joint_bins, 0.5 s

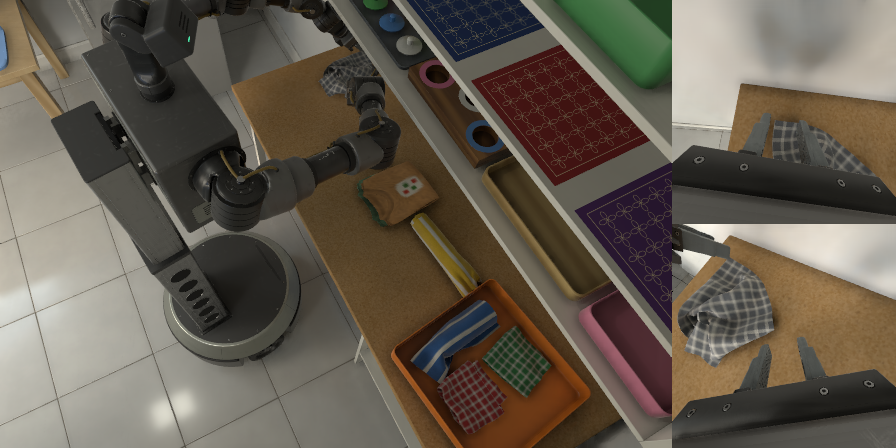R joints 75 4 -102 67 -36 -24 107, 670 54 895, 50 35 -79, 58 -82 0, 37. L joints 73 24 -94 51 -32 -12 95, 792 253 895, 62 -16 -77, -25 -97 0, 37. Torso joints 813. Base. Camera -63 -752 2175, 27 35 -90, 82 -57 2

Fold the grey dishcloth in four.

128 128 128 128 128 128 128 86 126 126 124 114 138 155 106 86 128 128 128 128
